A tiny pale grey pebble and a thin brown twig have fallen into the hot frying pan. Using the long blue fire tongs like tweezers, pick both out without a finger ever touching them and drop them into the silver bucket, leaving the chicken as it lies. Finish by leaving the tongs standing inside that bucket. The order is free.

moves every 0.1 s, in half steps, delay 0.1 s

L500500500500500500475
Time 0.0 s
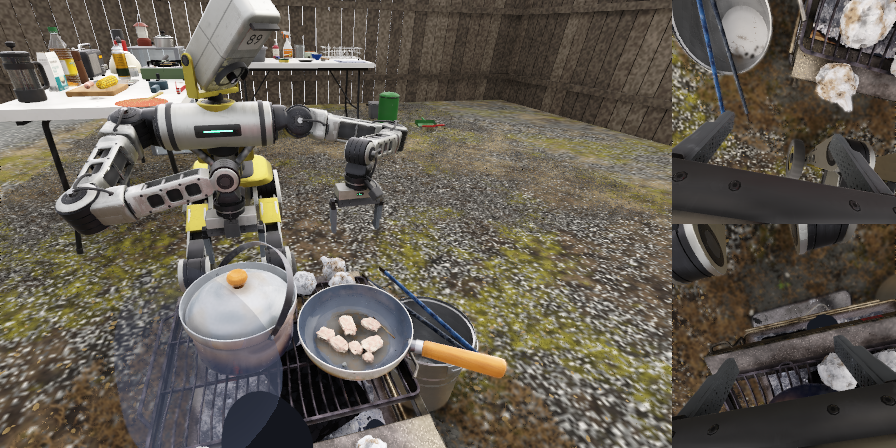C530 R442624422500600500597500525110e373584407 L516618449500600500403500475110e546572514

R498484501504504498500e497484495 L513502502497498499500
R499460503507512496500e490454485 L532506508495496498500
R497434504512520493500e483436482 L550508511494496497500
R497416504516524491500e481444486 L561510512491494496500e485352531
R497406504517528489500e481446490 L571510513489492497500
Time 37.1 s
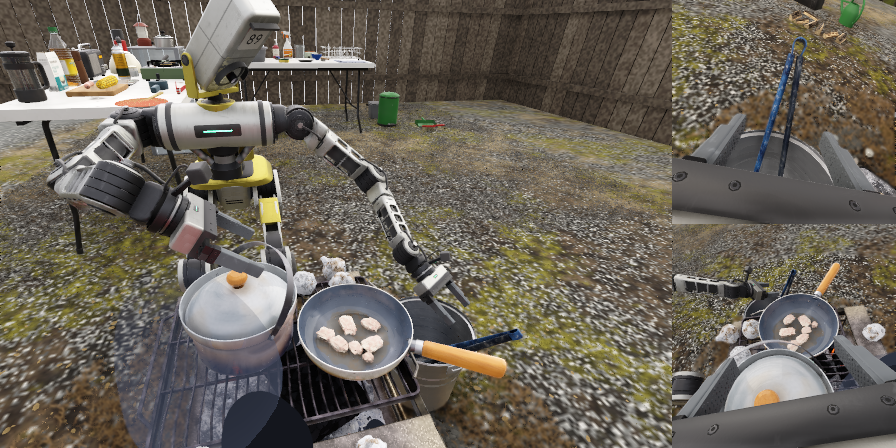C530 R468581368575562523533495406110e377567404 L587660419563551442432500426086e533603514

L478432519e531444535
L489458509
L496482502
hold
hold
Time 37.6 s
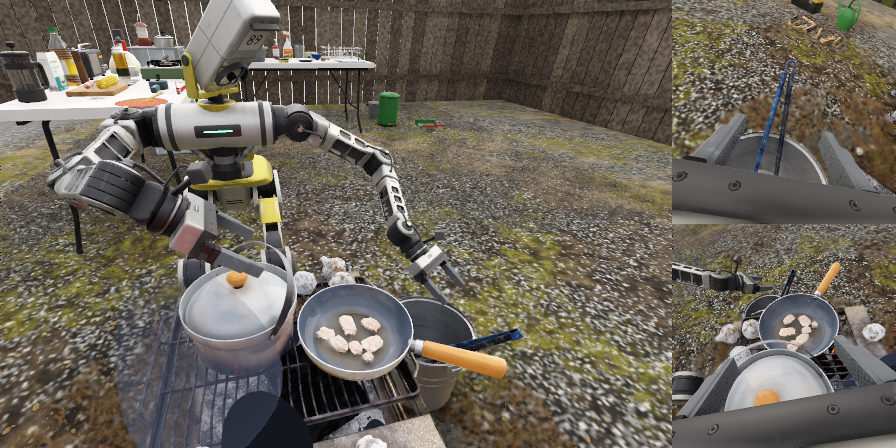C530 R468581368575562523533495406110e377567404 L583651422563551442432500427086e537595519

hold
hold
L502498499
hold
L503498501
hold
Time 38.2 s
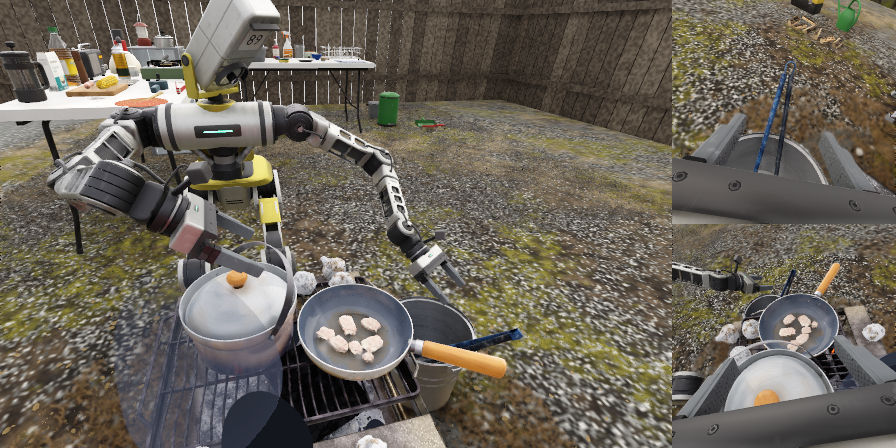C530 R468581368575562523533495406110e377567404 L584651422563551442432500427086e537595519

hold
hold
hold
hold
hold
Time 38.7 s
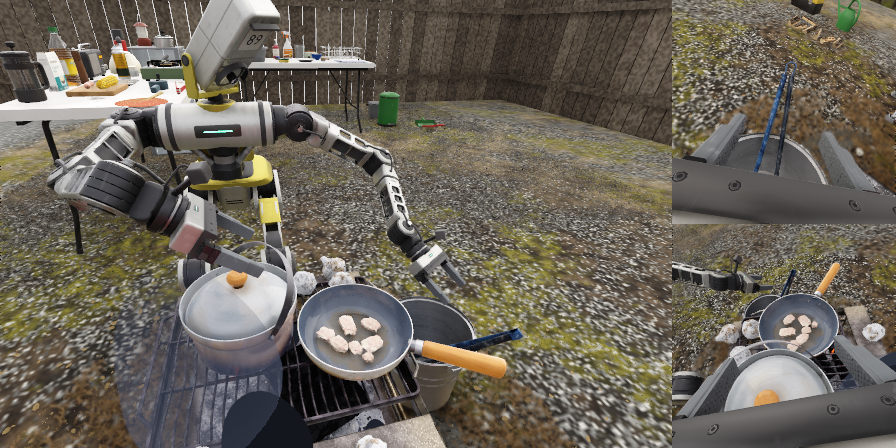C530 R468581368575562523533495406110e377567404 L584651422563551442432500427086e537595519

hold
hold
hold
hold
hold
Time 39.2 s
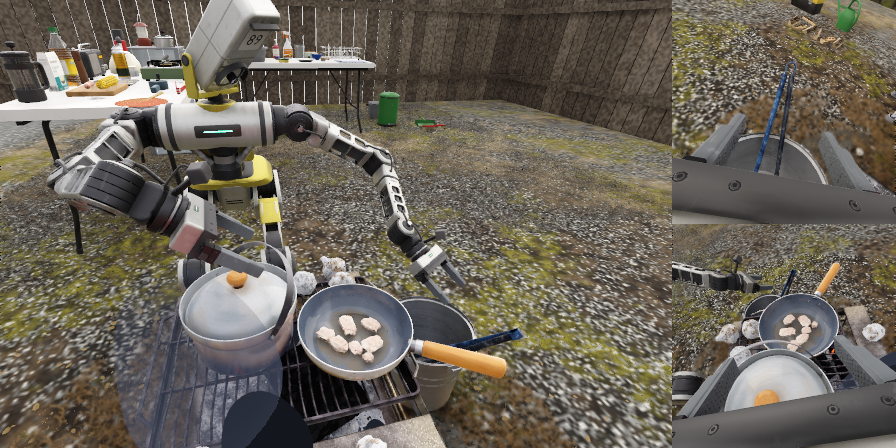C530 R468581368575562523533495406110e377567404 L584651422563551442432500427086e537595519

done
